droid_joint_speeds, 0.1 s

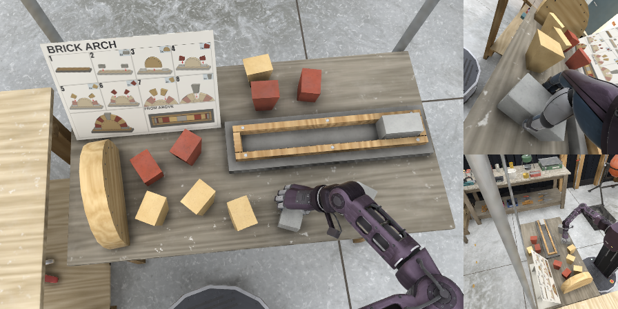R joints 103 98 -121 112 113 -49 -57, 344 -345 804, -1 0 -100, 54 84 0, 49, tips 14 6 106, 17 68 105, 3 68 105, -11 67 102, -23 66 92. Torso joints 568. Base. Camera 201 -125 1873, 30 -11 -95, -34 -94 0

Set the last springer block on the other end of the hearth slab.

[0.04, 0.06, 0.27, 0.11, -0.14, -0.19, 0.41, 0.58, 0.000, 0.000, 0.000, 0.000, 0.000, 0.000, 0.000, 0.000, 0.000, 0.000, 0.000, 0.000, 0.000, 0.000, 0.000, 0.000, 0.000, 0.000, 0.00]
